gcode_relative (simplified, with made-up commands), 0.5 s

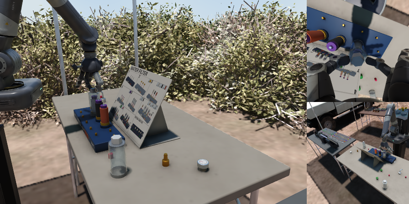R 409 156 182, 0 0 -100, -52 85 0, 41, tips 0 -34 157, 30 122 159, 0 31 160, -30 125 157. Base. Camera 495 -1127 518, 17 94 -31, 98 -19 -2

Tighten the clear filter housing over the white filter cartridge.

G91 G1 X0.7 Y0.1 Z-1.2 A0.0 B0.0 C39.7 S41.1
